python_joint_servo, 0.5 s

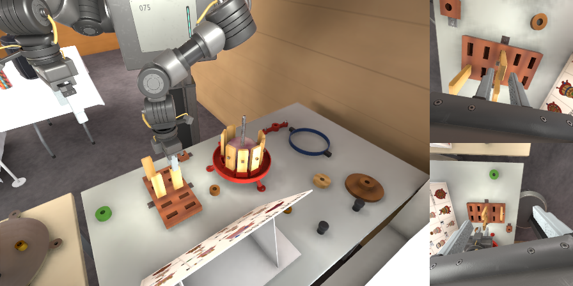R joints 135 36 -127 119 -67 27 -135, 460 -281 380, 0 0 -100, -84 -54 0, 110. L joints 96 -14 -118 78 -62 12 111, 483 -69 146, -1 0 -100, 95 30 -1, 28. Torso joints 785. Base. Camera 1011 -44 669, -74 16 -65, 24 97 -3
right.servo_j([2.361, 0.632, -2.210, 2.081, -1.163, 0.475, -2.364])
right.gripper.move(0.110)
left.servo_j([1.669, -0.250, -2.064, 1.355, -1.083, 0.207, 1.935])
left.gripper.move(0.028)
torso.move(0.785)
base.move(0.000, 0.000, 0.000)

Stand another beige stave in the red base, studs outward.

right.servo_j([2.360, 0.631, -2.210, 2.080, -1.163, 0.476, -2.364])
left.servo_j([1.606, -0.257, -2.097, 1.319, -1.054, 0.160, 1.915])
left.gripper.move(0.000)
